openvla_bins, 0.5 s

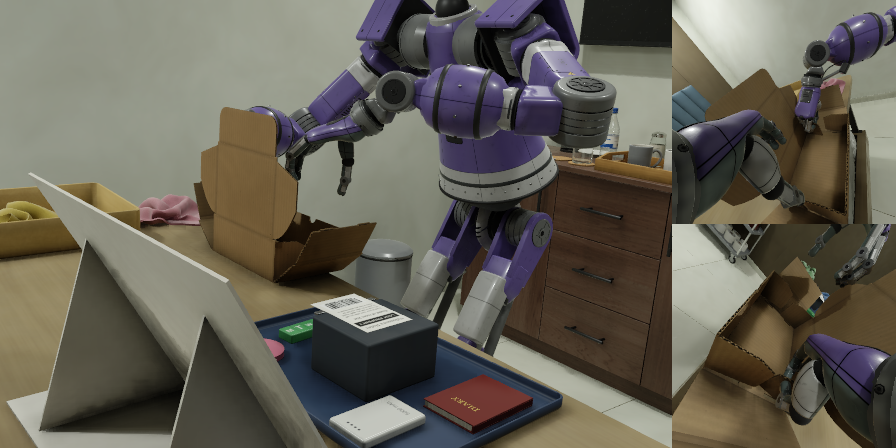R -200 9 1430, -30 95 11, 44 24 -87, 0, tips 17 40 105, 19 54 108, 7 45 62, -10 43 56. L -31 -78 1279, -22 91 35, 94 29 -17, 72, tips 15 -3 125, 21 -90 126, 4 -90 126, -13 -91 122. Base. Camera 417, 4 -97 -25

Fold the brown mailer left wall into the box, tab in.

128 128 128 128 128 128 0 128 128 128 128 128 128 128 128 128 128 128 128 133 127 109 117 148 138 191 128 128 128 128 128 128 128 128 128 128 128 128 128 128 128
